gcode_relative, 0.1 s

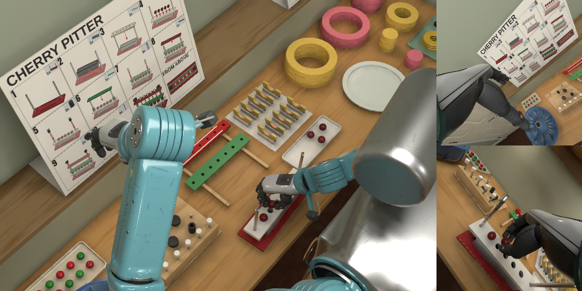R 328 -54 97, 7 2 -100, 96 28 7, 15, tips 15 31 124, 23 61 125, 6 61 125. L 389 299 617, 0 0 -100, -100 0 0, 96, tips 15 12 123, 21 -106 124, 4 -106 125. Base. Camera -44 588 1383, 38 -44 -82, -76 -65 0

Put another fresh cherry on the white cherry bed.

T1 G91 G1 X-0.1 Y0.1 Z-3.5 A0.0 B0.0 C0.0 S0.2
